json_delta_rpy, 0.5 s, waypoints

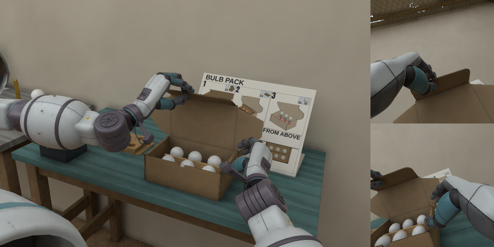R 810 -176 128, 52 74 -41, 83 -33 46, 60, tips 22 17 153, 30 98 155, 6 98 154. L 830 3 277, 92 -28 -25, -27 -3 -96, 0, tips 22 -50 153, 35 -68 155, 9 -68 154. Base. Camera 23 -446 561, 81 45 -38, 49 -87 3

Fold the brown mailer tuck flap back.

{"right": {"position": {"x": 0.9, "y": -0.1, "z": -1.5}, "rotation": {"roll": -0.2, "pitch": -0.1, "yaw": 0.0}, "grip": 0.53, "thumb": {"thumb_x": -3.9, "thumb_y": -3.0, "thumb_z": 0.1}, "index": {"index_x": 0.0, "index_y": 0.1, "index_z": 0.0}, "middle": {"middle_x": 0.0, "middle_y": -0.2, "middle_z": -0.1}}, "left": {"position": {"x": 6.5, "y": 0.4, "z": -31.3}, "rotation": {"roll": 2.4, "pitch": -20.1, "yaw": -0.6}, "thumb": {"thumb_x": -1.4, "thumb_y": -7.9, "thumb_z": -2.6}, "index": {"index_x": -3.2, "index_y": 10.1, "index_z": -4.1}, "middle": {"middle_x": -0.5, "middle_y": 5.1, "middle_z": -2.2}}, "base": {"forward": -0.1, "left": 0.0, "turn_left": 0.0}}
